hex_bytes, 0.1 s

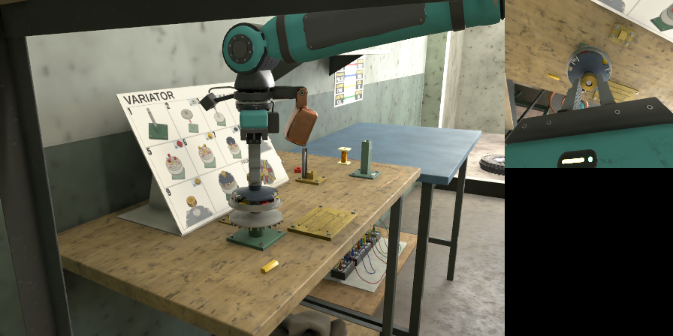R 0 211 745, 0 100 0, 0 0 100, 28. Camera 344, -1 26 97, 100 2 0

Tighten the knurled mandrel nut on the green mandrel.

7F38008007FF800850AFF
